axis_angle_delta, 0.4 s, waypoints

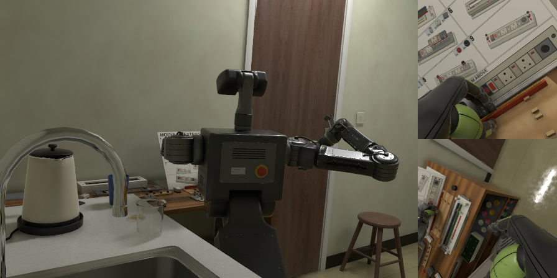R 238 -333 242, 14 95 -29, 50 -32 -81, 96, tips 15 -12 123, 21 106 124, 4 106 125, -13 107 122, -28 104 102. L 587 -38 21, 19 6 -98, -92 -34 -20, 9, tips 14 -35 124, 23 -59 125, 6 -59 125, -10 -40 66, -22 -39 60. Base. Camera -1381 457 534, 96 -23 -14, -22 -97 6

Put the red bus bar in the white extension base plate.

right position: 0.0 0.0 0.0; thumb: 0.0 0.0 0.0; index: 0.0 0.0 0.0; middle: 0.0 0.0 0.0; ring: 0.0 0.0 0.0; little: 0.0 0.0 0.0
left position: 0.0 0.0 0.0; gripper: 0.0; thumb: 0.1 -0.5 0.1; index: 0.0 0.7 0.0; middle: 0.0 0.4 0.0; ring: 0.0 0.0 0.0; little: 0.0 0.0 0.0
base: 0.0 0.0 0.0
